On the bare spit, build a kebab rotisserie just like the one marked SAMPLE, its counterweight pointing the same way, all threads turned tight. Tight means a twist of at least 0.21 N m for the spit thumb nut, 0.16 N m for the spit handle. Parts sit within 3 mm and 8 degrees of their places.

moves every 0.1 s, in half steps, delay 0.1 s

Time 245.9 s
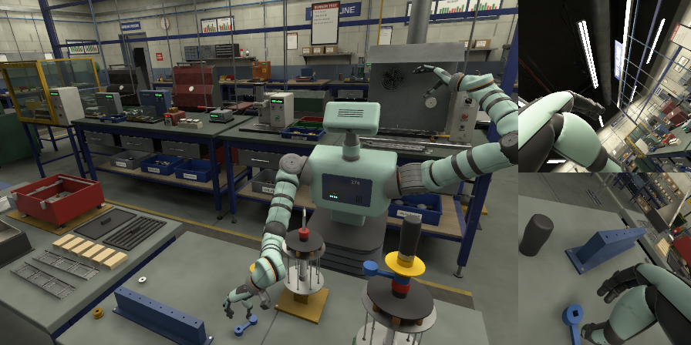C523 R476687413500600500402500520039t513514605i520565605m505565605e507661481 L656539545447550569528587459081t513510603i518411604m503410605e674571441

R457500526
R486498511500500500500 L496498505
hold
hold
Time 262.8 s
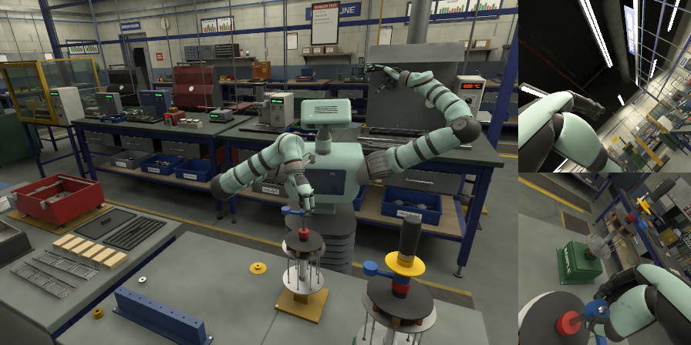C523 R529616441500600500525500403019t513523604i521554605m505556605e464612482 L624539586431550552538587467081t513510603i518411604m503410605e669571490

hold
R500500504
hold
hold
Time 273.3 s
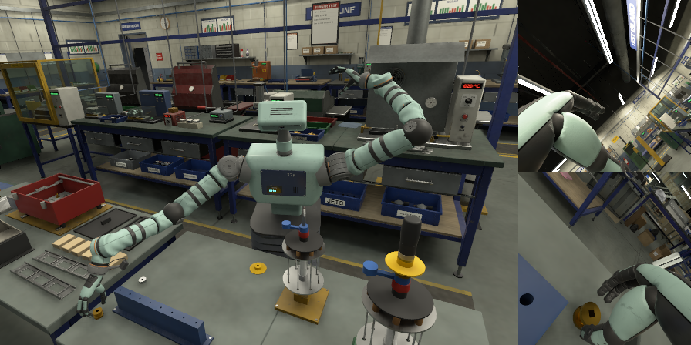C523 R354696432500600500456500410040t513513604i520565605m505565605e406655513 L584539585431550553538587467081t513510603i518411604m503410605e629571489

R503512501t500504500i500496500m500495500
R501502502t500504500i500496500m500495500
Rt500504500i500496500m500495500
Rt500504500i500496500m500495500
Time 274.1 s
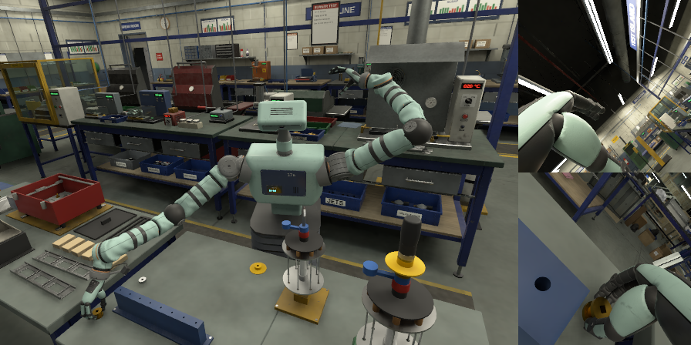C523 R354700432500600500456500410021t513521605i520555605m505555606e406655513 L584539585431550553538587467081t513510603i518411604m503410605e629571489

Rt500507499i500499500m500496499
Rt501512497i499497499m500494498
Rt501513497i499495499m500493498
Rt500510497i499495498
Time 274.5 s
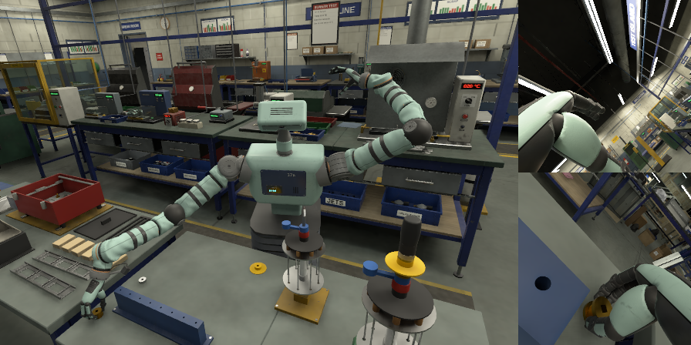C523 R354700432500600500456500410018t513524604i520555605m505554605e406655513 L584539585431550553538587467081t513510603i518411604m503410605e629571489

R502492503t500510497i500494498m500493497
R502472503
R501444502m499494498
R503418501500496500500
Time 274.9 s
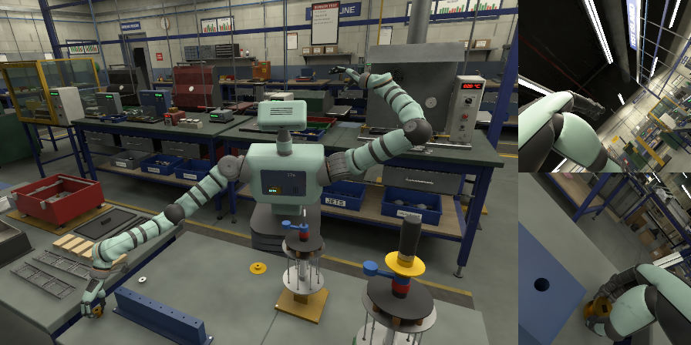C523 R355699433500600500456500410016t513524604i520553605m506553605e406655514 L584539585431550553538587467081t513510603i518411604m503410605e629571489

R507402503500492500500
R527408509500492500500
R550422516499490498500
R571438524499490498500
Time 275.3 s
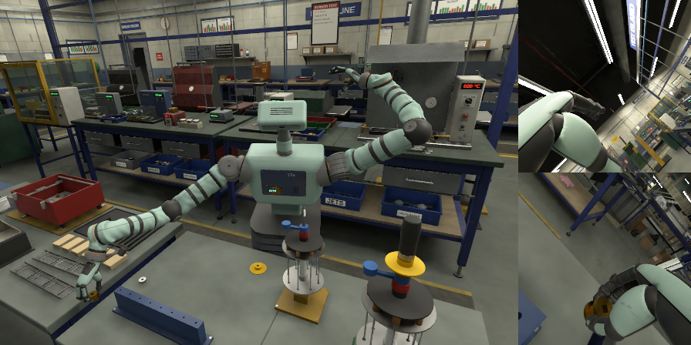C523 R357680433500600500460500408015t513525604i520552604m505553605e403652515 L584539585431550553538587467081t513510603i518411604m503410605e629571489

R586448529502490499500
R593450529502488499500
R592450528501488497500e499514522
R591452529501490497500e498508515
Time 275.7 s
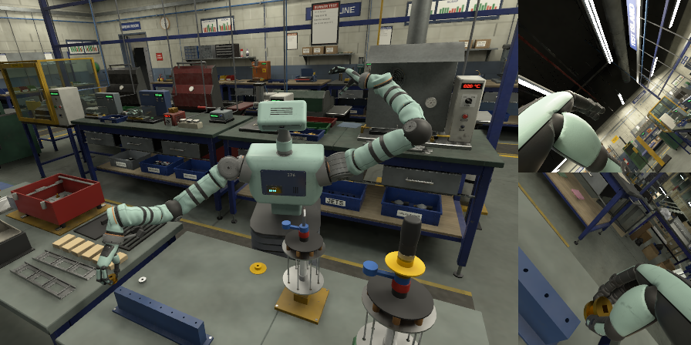C523 R374668439499600499467499406015t513525604i520552604m505553605e402656524 L584539585431550553538587467081t513510603i518411604m503410605e629571489

R592452530501490497500
R593452529502488496500
R593452529502488496500
R591452529501488497500
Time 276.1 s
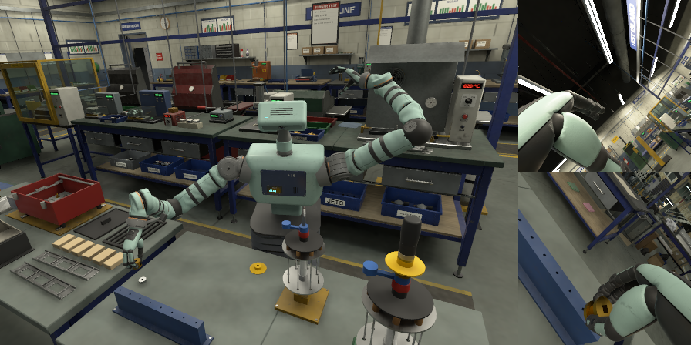C523 R394658445499600499475499403015t513525604i520552604m505553605e400656528 L584539585431550553538587467081t513510603i518411604m503410605e629571489

R592450530501488497500e485468498
R593450529501490497500e484460493
R592450528502490499500e482448490
R592450528502488499500e483440484
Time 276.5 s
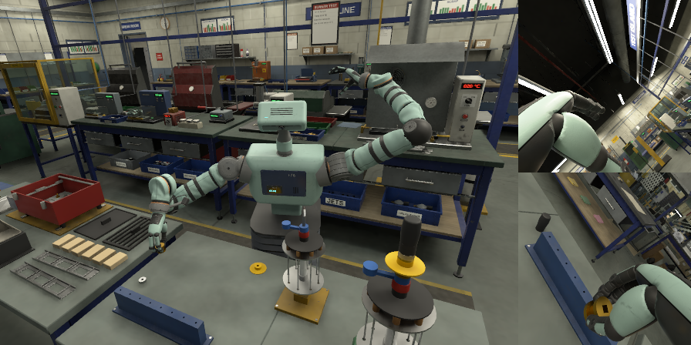C523 R414648451500600499482499402015t513525604i520552604m505553605e396649528 L584539585431550553538587467081t513510603i518411604m503410605e629571489

R594450526501488497500e488438477
R593450520501490497500e493436466
R591450514501490497500e502434454
R594450508501488497500e511436442
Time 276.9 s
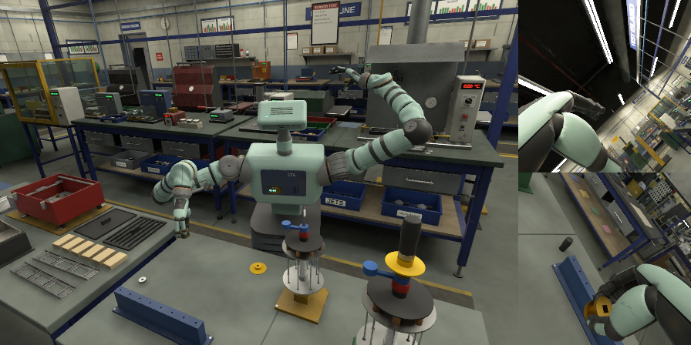C523 R434638456499600499490499401015t513525604i520552604m505553605e393635524 L584539585431550553538587467081t513510603i518411604m503410605e629571489

R594450500501488497500e522440432
R596450492501488497500e532440426
R596450488501488497500e543446422
R597450485501490497500e552448421
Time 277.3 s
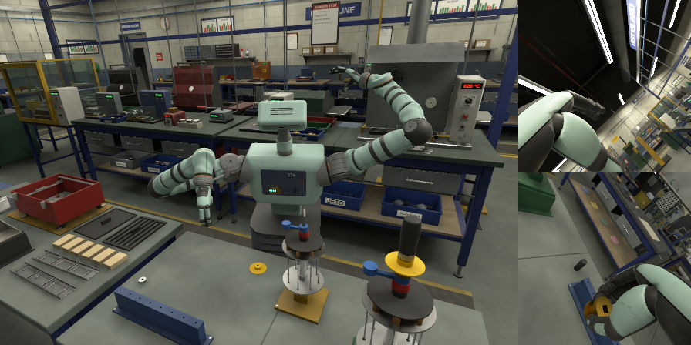C523 R454628456499600500498500400015t513525604i520552604m505553605e398621510 L584539585431550553538587467081t513510603i518411604m503410605e629571489

R594450482499490498500e559452424
R594450482499488498500e565456429
R595450483499488498500e570458435
R595448483499490498500e575456442
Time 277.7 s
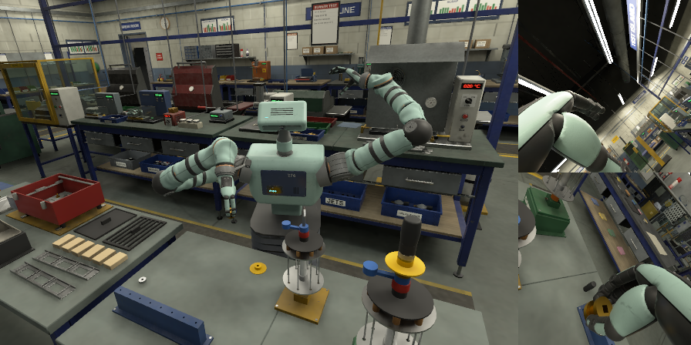C523 R475618452499600501506501400015t513525604i520552604m505553605e411609493 L584539585431550553538587467081t513510603i518411604m503410605e629571489

R595450486499490498500e579460449
R594450484499488498500e580466455
R595450483498488497500e588468460
R595452483498490497500e589470466
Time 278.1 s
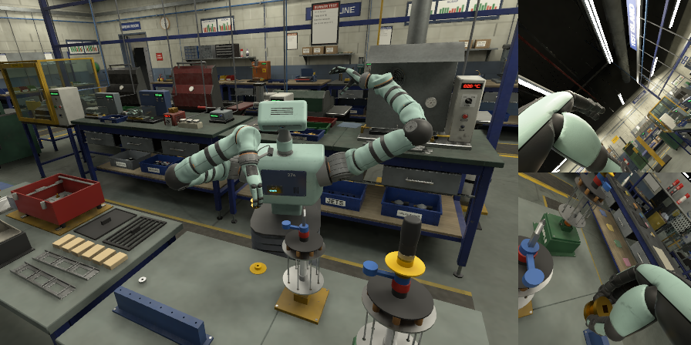C523 R496608448499600501514501401015t513525604i520552604m505553605e428599482 L585539585431550553538587467081t513510603i518411604m503410605e629571489

R594452484499490498500e594470473
R594452484499488498500e597476478
R589454485497488499500e594482484
R575478489497490499500
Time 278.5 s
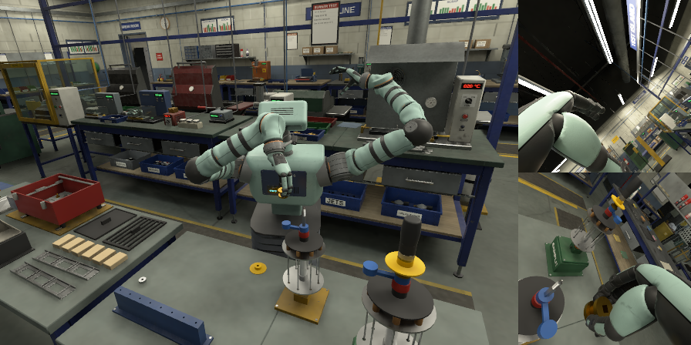C523 R516598443500600501522501402015t513525604i520552604m505553605e448592476 L585539585431550553538587467081t513510603i518411604m503410605e629571489

R556506491498490497500
R530532495498492497500
R510544501499494498500
R499528503
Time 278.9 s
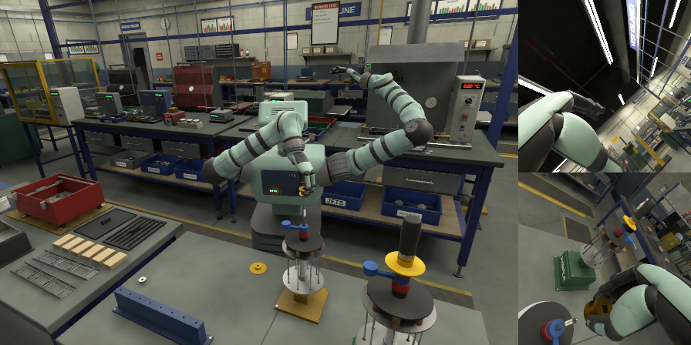C523 R529599441500600501529501404015t513525604i520552604m505553605e459594474 L585540585431550553538587467081t513510603i518411604m503410605e629571489

R498508504
hold
hold
hold
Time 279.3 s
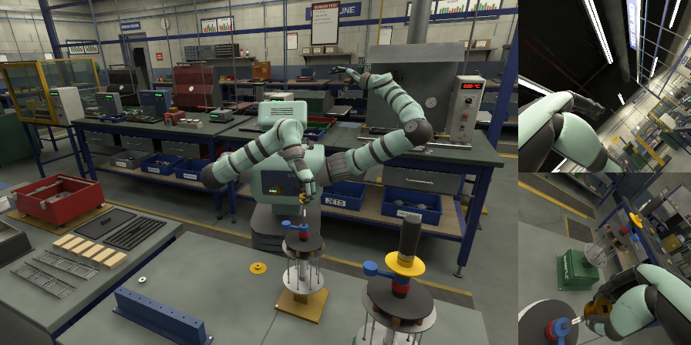C523 R529603441500600500530500405015t513525604i520552604m505553605e459597473 L584539585431550553538587467081t513510603i518411604m503410605e629571489

hold
R495496503
R495496503t499509498i499496499m501494498
hold
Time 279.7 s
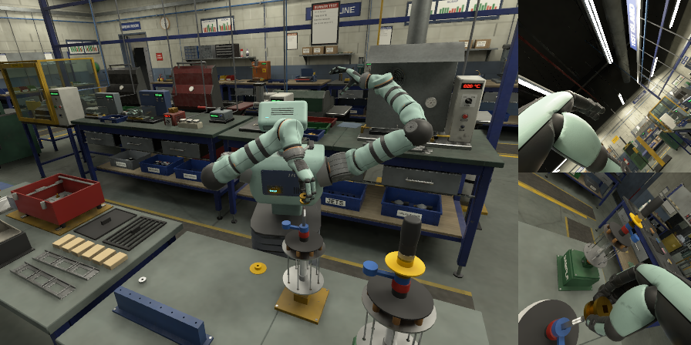C523 R529603441500600501530500405015t513525604i520552604m505553605e458597473 L585539585431550553538587467081t513510603i518411604m503410605e629571489

hold
R498508504e502516496
R498520504
R498526504500498500500
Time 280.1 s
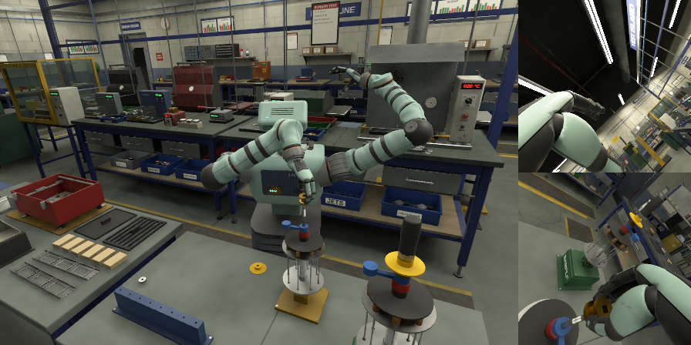C523 R529603441500600500530500405015t513524604i520552604m506553605e458598473 L585539585431550553538587467081t513510603i518411604m503410605e629571489

R498528504
R498526504
R498524504
R500524504
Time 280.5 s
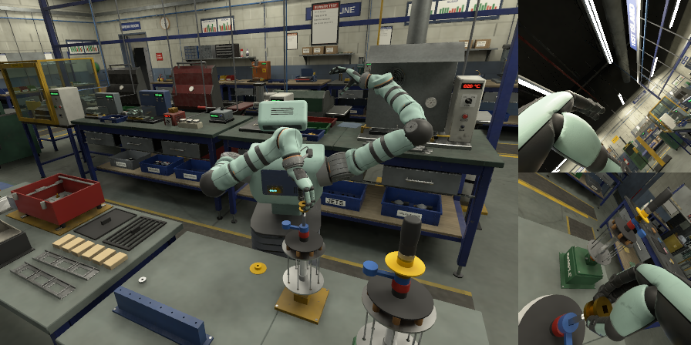C523 R529611441500600500531500405015t512524604i520552605m506553605e457603472 L584539585431550553538587467081t513510603i518411604m503410605e629571489

R499524506
R499522506t502510498e502526496
R498516504
hold
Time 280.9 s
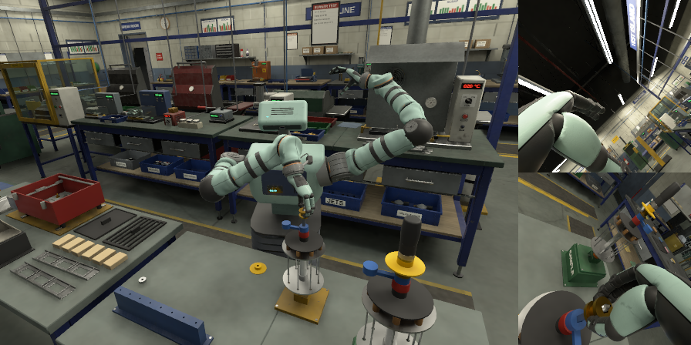C523 R529616441500600500531500405015t512524604i520552605m506553604e456608471 L585539585431550553538587467081t513510603i518411604m503410605e629571489

hold
R499498506
hold
R499500503
R499516503
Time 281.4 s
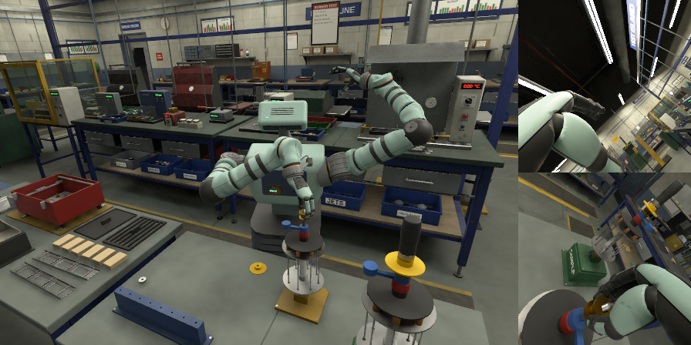C523 R529617441500600500531500405015t514525604i520553605m506553604e456609471 L585539585431550553538587467081t513510603i518411604m503410605e629571489

R499532506
R498530504
R499520503
R499510506
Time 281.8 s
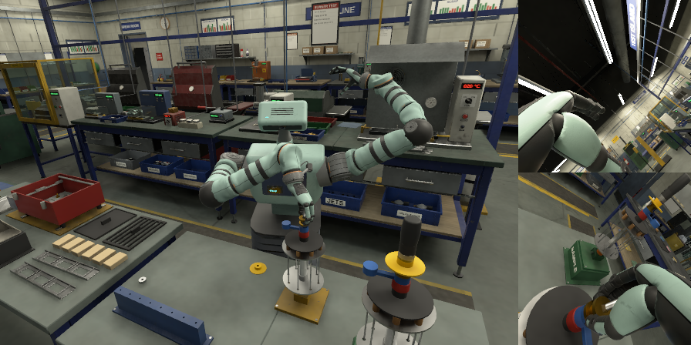C523 R529623441500600500531500405015t514524604i520553605m506553604e456613471 L584539585431550553538587467081t513510603i518411604m503410605e629571489

hold
hold
R498498504500500500500t500508498i499496499m499496499
Rt500503500i500499500m500498500
Rt500499500i500501500m500501500
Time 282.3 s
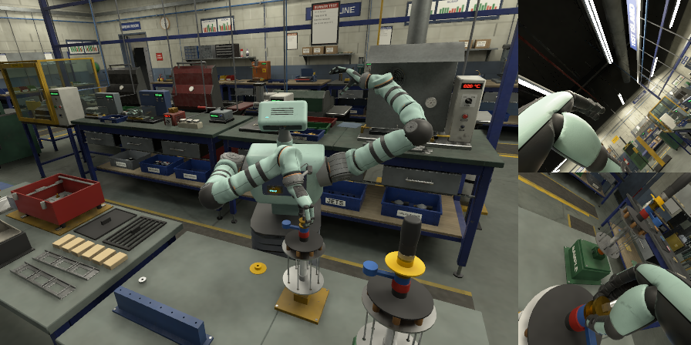C523 R529624441500600500531500405016t514525604i520553605m506553604e455614471 L585539585431550553538587467081t513510603i518411604m503410605e629571489

Rt500499500i500501500
Rt500498500i500502500m500502500
R499496503t500498500i500503500m500503501
Rt500494500i500506500m500507501
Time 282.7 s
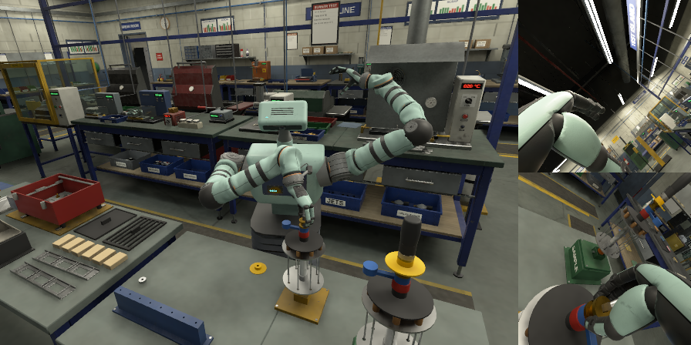C523 R529624441500600500531500405019t514522605i520555605m506554604e455614471 L585539585431550553538587467081t513510603i518411604m503410605e629571489

Rt500491500i500510500m500513501
Rm500514500
Rt499495500m500508500
Rm500501500
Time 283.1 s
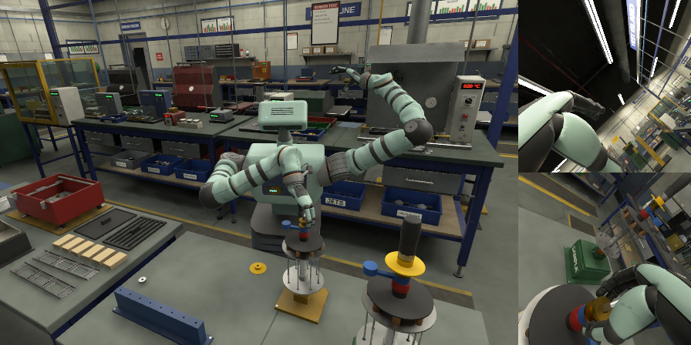C523 R529624441500600500531500405037t513515605i521564605m506566605e455614471 L585539585431550553538587467081t513510603i518411604m503410605e629571489

R498492504m500498500
R498460504
R497426502e511452503
R499412503e515444505
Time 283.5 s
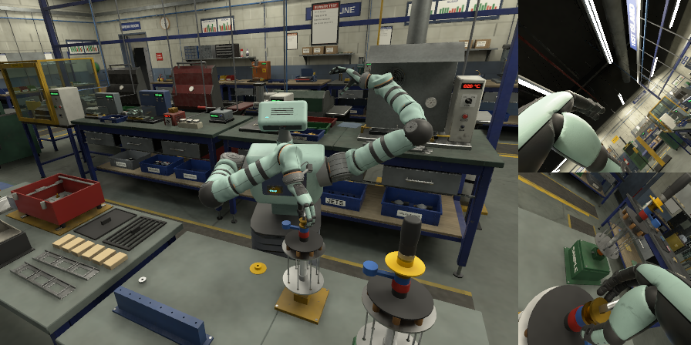C523 R529621441500600500531500405041t513512605i521565605m506567605e456611471 L584539585431550553538587467081t513510603i518411604m503410605e629571489

R499416503t500501499m500498500e514442508
R498430504t500505499i499498500e512452509
R498448504t500501500i499500500e511466507
R498470504
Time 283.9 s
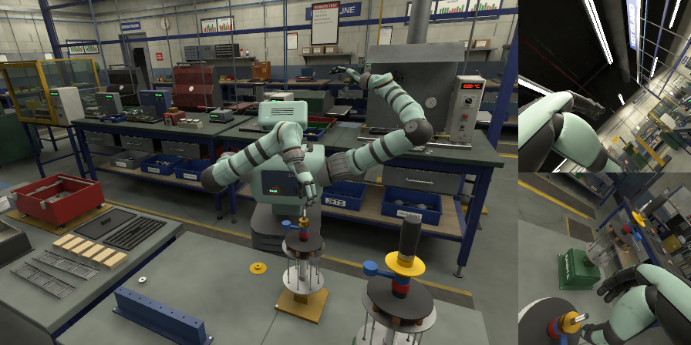C523 R529604441500600500531500405038t513514604i520565605m506565605e458598473 L585539585431550553538587467081t513510603i518411604m503410605e629571489

hold
hold
hold
hold
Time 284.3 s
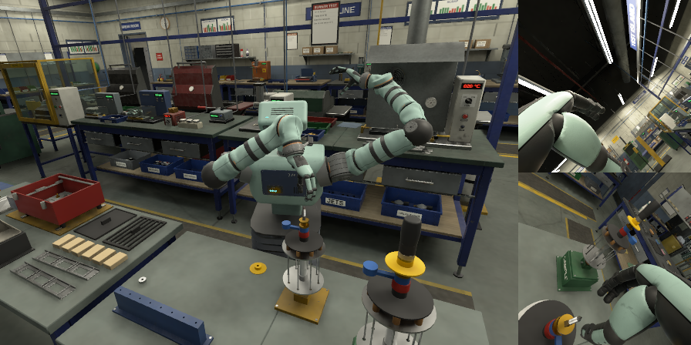C523 R529600441500600500531500405039t513514605i520565605m506565605e459596473 L584539585431550553538587467081t513510603i518411604m503410605e629571489

Re485472509
Re469438522
Re468428532
Re474426537
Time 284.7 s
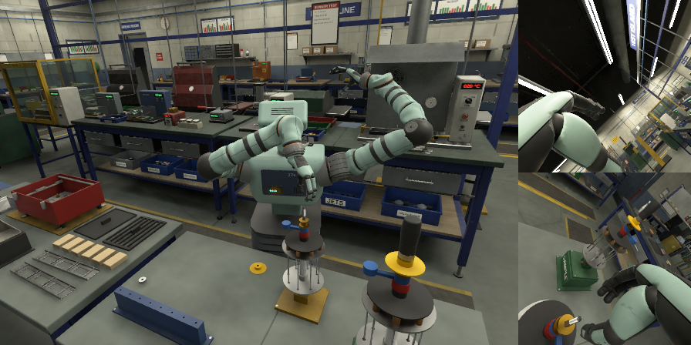C523 R529601441500600500531500405039t513514605i520565605m506565605e456589476 L585539585431550553538587467081t513510603i518411604m503410605e629571489

Re486424542
Re492424547
Re498428550
Re507432552
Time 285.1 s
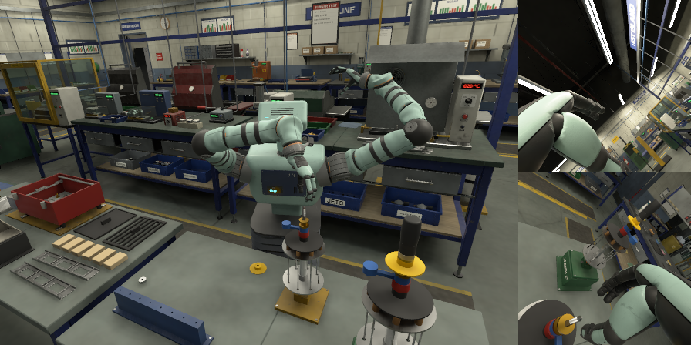C523 R529601441500600500531500405039t513514605i520565605m506565605e452572485 L585539585431550553538587467081t513510603i518411604m503410605e629571489

Re510448543
R497494502
hold
hold
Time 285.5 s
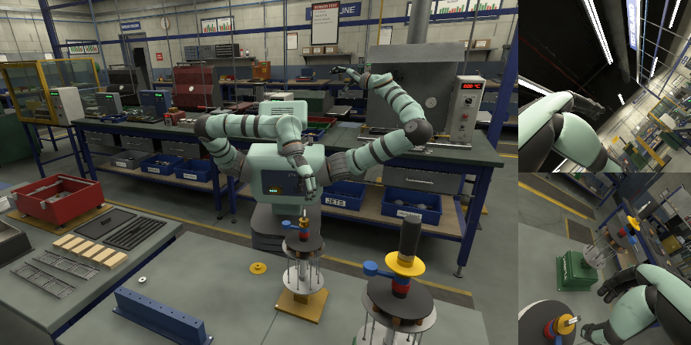C523 R529600442500600500531500405039t513514605i520565605m506565605e453561494 L585539585431550553538587467081t513510603i518411604m503410605e629571489

hold
R499474503500492500500
R499452506500482500500
R491456512499472498500
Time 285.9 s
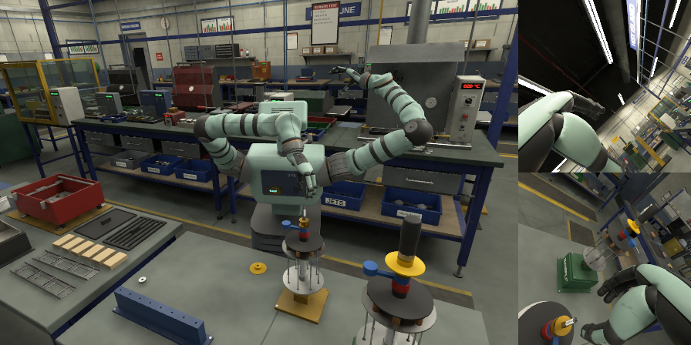C523 R529597441500600500535500406039t513514605i520565605m506565605e453561494 L585539585431550553538587467081t513510603i518411604m503410605e629571489

R481474519499466498500
R470514528500464500500
R462552538500464500500e432538493
R458570542500464500500e427544496
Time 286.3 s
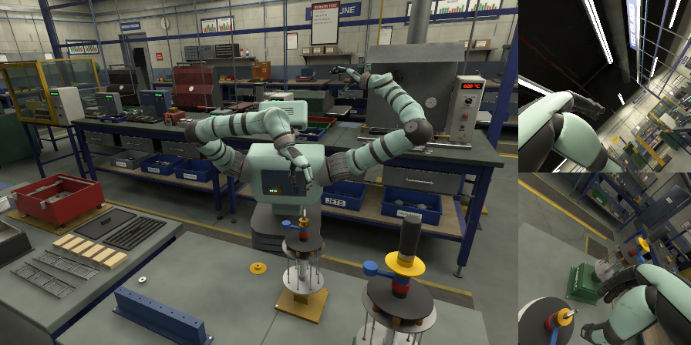C523 R525596446500600500558499418039t513514605i520565605m506565605e445565493 L585539585431550553538587467081t513510603i518411604m503410605e629571489

R457574545500462500500
R458576547503462501500
R457576545503464501500
R457576545503464501500
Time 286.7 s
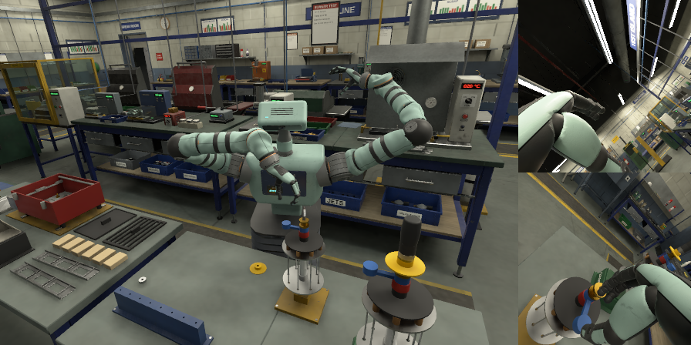C523 R516613455500600499578499438039t513514605i520565605m506565605e429576492 L584539585431550553538587467081t513510603i518411604m503410605e629571489

R457578545503462501500
R457578545503462501500
R457576545500462500500
R459576544500462500500
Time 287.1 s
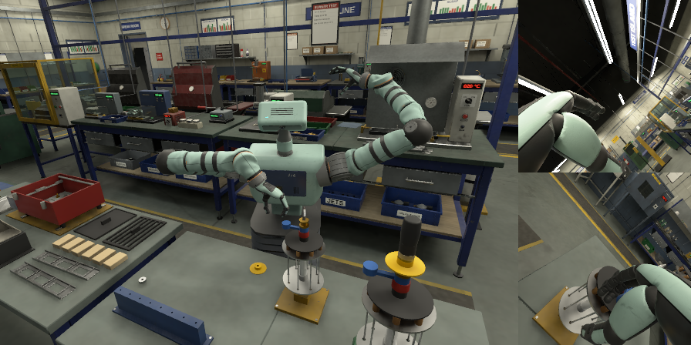C523 R506630464500600500592499462039t513514605i520565605m506565605e416590494 L584539585431550553538587467081t513510603i518411604m503410605e629571489

R460576546503464501500
R458578547503464501500
R459576544501462502500
R461576540501462502500
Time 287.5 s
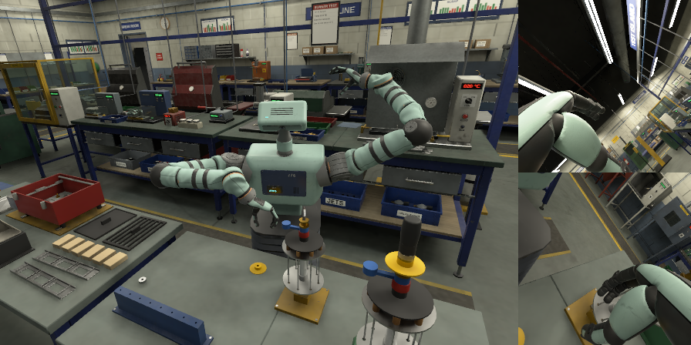C523 R497647474501600500599499489039t513514605i520565605m506565605e407605499 L584539585431550553538587467081t513510603i518411604m503410605e629571489

R467578537501462502500
R476582529501464502500
R484586519500464500500
R490590511500464500500e509558492
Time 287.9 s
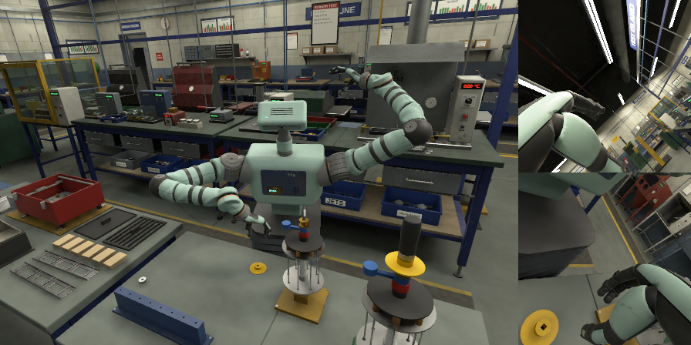C523 R491666480500600500598500517039t513514605i520565605m506565605e402618503 L584539585431550553538587467081t513510603i518411604m503410605e629571489

R496588505500464500500
R500574504500470500500
R500554504498478501500
R499528503498488501500
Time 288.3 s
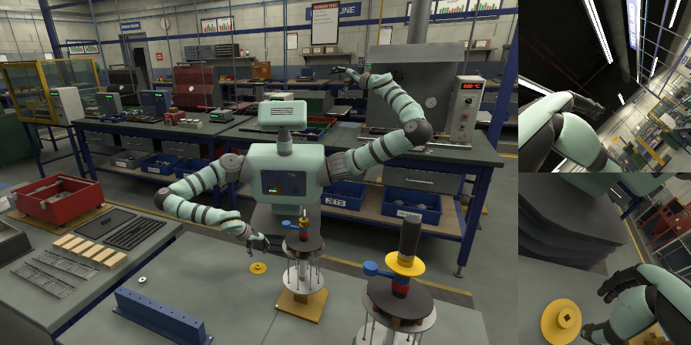C523 R490684481501600501591499541039t513514605i520565605m506565605e405630501 L584539585431550553538587467081t513510603i518411604m503410605e629571489

hold
hold
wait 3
R500498500
hold
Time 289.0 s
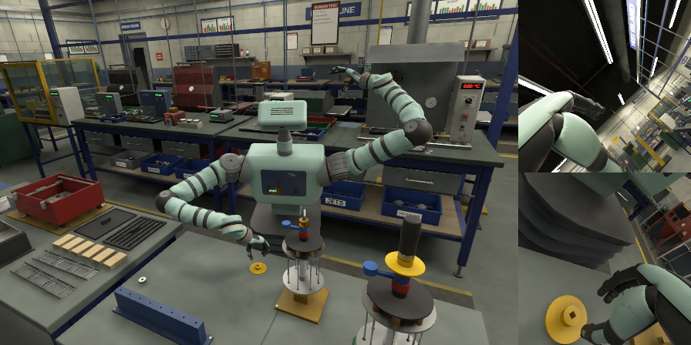C523 R490686481501600500590499544039t513514605i520565605m506565605e406633500 L584539585431550553538587467081t513510603i518411604m503410605e629571489

hold
R500518507
R498540513499500503500
R498544513
R497542511t500503500i500498500m500498500
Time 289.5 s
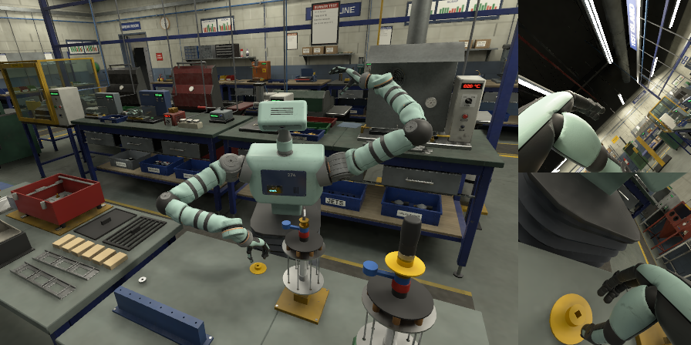C523 R490691482500600500590500544039t513514605i520565605m506565605e406636500 L584539585431550553538587467081t513510603i518411604m503410605e629571489

R498536508t500505500i500496500m500496500
R500526504i500496500m500496500
R499514503t500505500i500496500m500496500
Rt500504500i500496500m500496500
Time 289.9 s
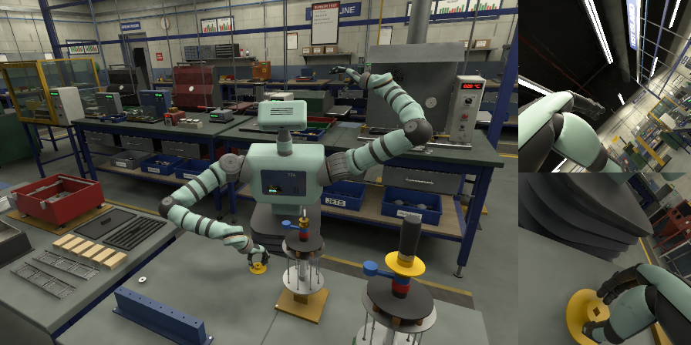C523 R490700484499600500590500544032t513517605i520562605m506562605e407641502 L584539585431550553538587467081t513510603i518411604m503410605e629571489

Rt500504500i500496500m500496500
R501496502t500505500i500496500m500496500
Rt500500499i500496500m500501500
Rt500501499i500501500m499500500
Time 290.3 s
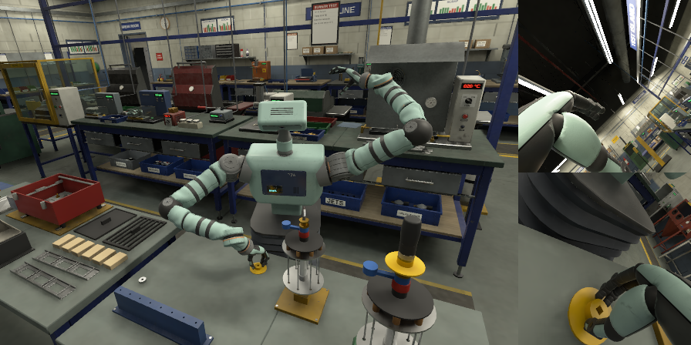C523 R490700484499600500590501544024t513521605i520558605m506558605e407641502 L584539585431550553538587467081t513510603i518411604m503410605e629571489

Rt500509498i500498500m500496499
Rt501516496i499495499m500492498
Ri499493498
hold
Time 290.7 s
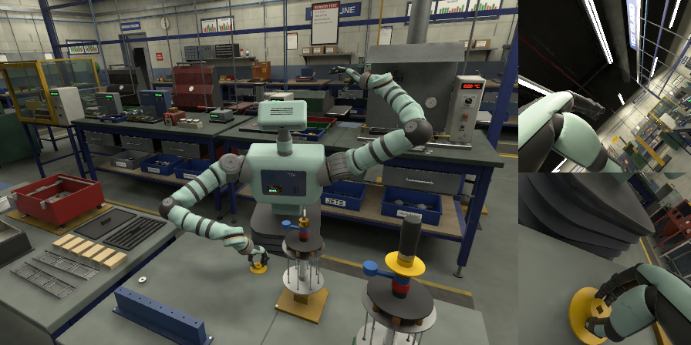C523 R490700484499600500590501544022t513523604i520557605m505558605e407641502 L584539585431550553538587467081t513510603i518411604m503410605e629571489

hold
R498472501t501514496i499493498m500492497
R498444501500502500500
R501420502500512500500t501515496
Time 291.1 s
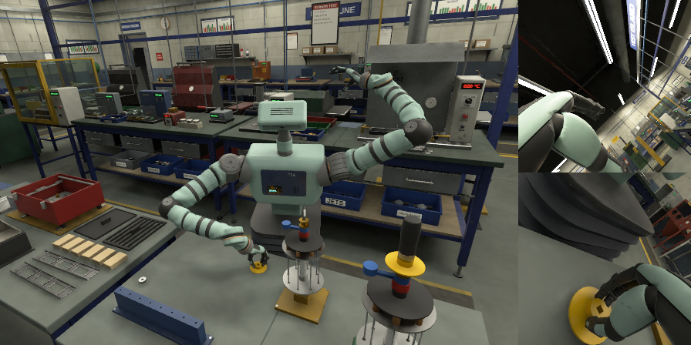C523 R490698483499600500590501544021t513523604i520557605m505557605e407640502 L584539585431550553538587467081t513510603i518411604m503410605e629571489

R501404502500522500500t501517495i499492498m499491497
R501400502500532500500t502519494i499491498
R502400499502536499500m499490497
R506402494502538499500m500490496
